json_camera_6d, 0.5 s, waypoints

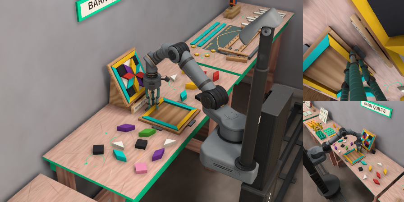R 9 26 2387, 3 84 54, -85 -26 45, 35. Base. Camera 1377, 0 -83 -55
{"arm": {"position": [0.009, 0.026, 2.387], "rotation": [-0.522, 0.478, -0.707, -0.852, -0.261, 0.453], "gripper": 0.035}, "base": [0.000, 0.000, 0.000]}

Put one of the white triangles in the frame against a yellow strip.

{"arm": {"position": [0.009, 0.024, 2.385], "rotation": [-0.522, 0.477, -0.707, -0.852, -0.261, 0.453], "gripper": 0.050}, "base": [0.000, 0.000, 0.000]}
